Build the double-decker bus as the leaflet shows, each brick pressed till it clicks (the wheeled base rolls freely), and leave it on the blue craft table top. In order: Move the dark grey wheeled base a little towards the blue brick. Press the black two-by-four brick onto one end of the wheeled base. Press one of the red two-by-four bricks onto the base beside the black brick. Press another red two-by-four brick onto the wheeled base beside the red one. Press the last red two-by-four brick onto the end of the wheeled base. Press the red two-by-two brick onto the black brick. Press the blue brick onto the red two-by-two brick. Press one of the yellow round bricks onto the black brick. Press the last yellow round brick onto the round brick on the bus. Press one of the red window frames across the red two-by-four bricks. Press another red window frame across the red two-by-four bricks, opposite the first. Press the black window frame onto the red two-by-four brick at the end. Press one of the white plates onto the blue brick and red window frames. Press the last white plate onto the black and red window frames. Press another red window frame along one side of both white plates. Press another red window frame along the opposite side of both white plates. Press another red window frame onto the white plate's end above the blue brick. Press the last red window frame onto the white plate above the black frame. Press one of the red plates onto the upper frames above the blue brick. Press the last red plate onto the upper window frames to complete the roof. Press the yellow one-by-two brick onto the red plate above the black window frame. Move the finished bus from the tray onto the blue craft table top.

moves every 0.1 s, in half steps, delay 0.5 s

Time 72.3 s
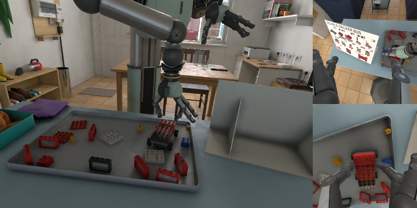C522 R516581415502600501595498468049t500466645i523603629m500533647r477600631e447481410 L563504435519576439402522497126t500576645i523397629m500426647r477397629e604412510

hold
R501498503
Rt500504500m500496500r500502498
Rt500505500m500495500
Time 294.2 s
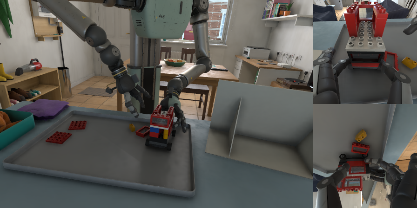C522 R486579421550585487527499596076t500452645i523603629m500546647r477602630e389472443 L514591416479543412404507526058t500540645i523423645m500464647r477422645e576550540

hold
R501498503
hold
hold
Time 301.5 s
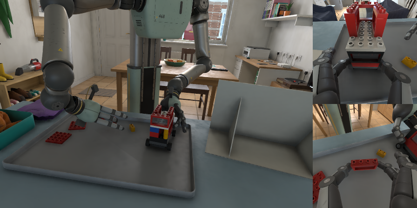C522 R455588413549558565584486448058t500461645i523577645m500536646r477578645e419489421 L514591416479543412404507526058t500540645i523423645m500464647r477422645e576550541

hold
hold
hold
hold
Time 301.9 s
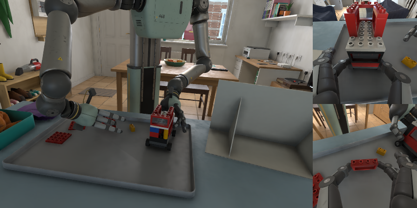C522 R454591413551556565583486446058t500461645i523577645m500536646r477578645e421491420 L514591416479543412404507526058t500540645i523423645m500464647r477422645e576550541

hold
R504502502503500506500
R504508500505500512500
R506510501503500511500
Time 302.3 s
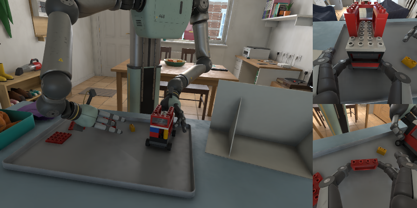C522 R454591413551557565583486446058t500461645i523577645m500536646r477578645e421491420 L514591416479543412404507526058t500540645i523423645m500464647r477422645e576550541

R503508504503500506500
R500506504
R501504503
R501504503
Rt500511498m500484497
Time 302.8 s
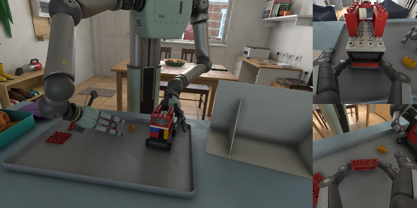C522 R455593413548558566584493446058t500461645i523577645m500536646r477578645e425493419 L514591416479543412404507526058t500540645i523423645m500464647r477422645e576550540

Rt500504500m500495500
R500498504t500499500m500501500
hold
Rt500499500
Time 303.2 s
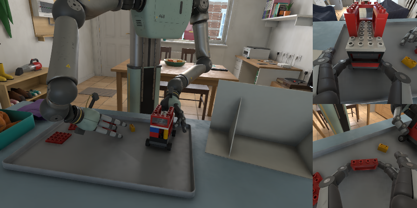C522 R455595413547558567584494446058t500461645i523577645m500536646r477578645e427494418 L514591416479543412404507526058t500540645i523423645m500464647r477422645e576550540

Rt500499500m500500499
R501498503499500502500t500498501m500501500
R500492504496500503500t500498501
R501484507494500503500
R501482507485500510500t500495500i500509495m500502500r500509495
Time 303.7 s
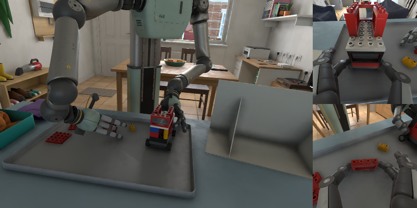C522 R455595413547558567584494446062t500459645i523577645m500539647r477578645e427494418 L514591416479543412404507526058t500540645i523423645m500464647r477422645e576550540

R501484507475500516500t500492499i500517491m500506500r500517491
R501484503472500519500t500492499m500507500r500517491
R503484504469502520500t500493499i500513492m500506500r500513492
R504486505469502520500t500496500i500510492r500509493
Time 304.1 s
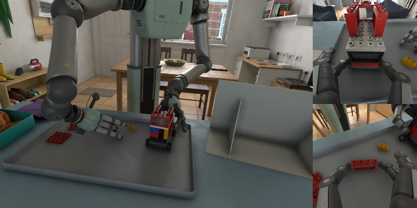C522 R455593414546561565584494446065t500457646i523577645m500540646r477578645e423492420 L514591416479543412404507526058t500540645i523423645m500464647r477422645e576550540

R503486506469500520500t500499500i500508493r500505496
R504486505472500519500t500501500i500506495r500504496
R504486505472502519500t500503500r500503497
R503488506471502521500t500503500r500503497
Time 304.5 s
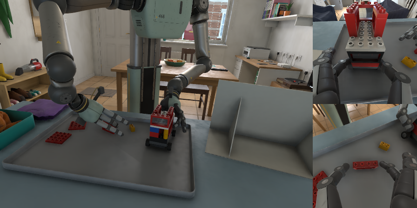C522 R455591414537577552585495447078t500450645i523594636m500546647r477596635e406483428 L514591416479543412404507526058t500540645i523423645m500464647r477422645e576550541

R503488508471500521500
R505488507472500519500
R505488507472500519500
R505490507471500521500r500504496
